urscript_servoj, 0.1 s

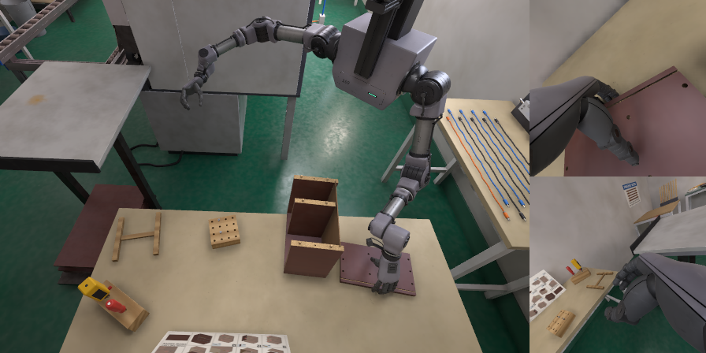R joints -11 82 76 152 -34 -8, 501 -577 1060, 41 77 -50, 88 -47 0, 42, tips 15 18 125, 23 76 126, 5 76 125, -13 76 122, -34 76 109. L joints 4 22 85 5 -71 43, 456 463 788, -15 -13 -98, -73 -65 20, 96, tips 15 12 123, 26 -105 124, 5 -107 125, -16 -107 121, -40 -102 103. Torso joints 506. Base. Camera 1027 358 1855, -46 -41 -79, -70 72 3
servoj([-0.1984, 1.4225, 1.3348, 2.6551, -0.6004, -0.1405]) # right
rq_move(143) # right
set_thumb([0.015, 0.018, 0.125]) # right
set_index([0.023, 0.076, 0.126]) # right
set_middle([0.005, 0.076, 0.125]) # right
set_ring([-0.013, 0.076, 0.122]) # right
set_little([-0.034, 0.076, 0.109]) # right
servoj([0.0684, 0.3827, 1.4921, 0.0855, -1.2346, 0.7516]) # left
rq_move(0) # left
set_thumb([0.015, 0.012, 0.123]) # left
set_index([0.026, -0.105, 0.124]) # left
set_middle([0.005, -0.107, 0.125]) # left
set_ring([-0.016, -0.107, 0.121]) # left
set_little([-0.040, -0.102, 0.103]) # left
set_torso([0.506])
set_base([0.000, 0.000, 0.0000])

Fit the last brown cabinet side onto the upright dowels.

servoj([-0.2007, 1.4240, 1.3347, 2.6592, -0.6001, -0.1432]) # right
rq_move(142) # right
set_thumb([0.015, 0.018, 0.124]) # right
set_middle([0.005, 0.075, 0.125]) # right
set_ring([-0.014, 0.076, 0.122]) # right
set_little([-0.035, 0.076, 0.109]) # right
servoj([0.0667, 0.3816, 1.4936, 0.0851, -1.2365, 0.7542]) # left
set_index([0.026, -0.106, 0.124]) # left
set_middle([0.005, -0.106, 0.126]) # left
set_ring([-0.016, -0.102, 0.123]) # left
set_little([-0.040, -0.103, 0.103]) # left
set_base([-0.004, -0.004, 0.0001])
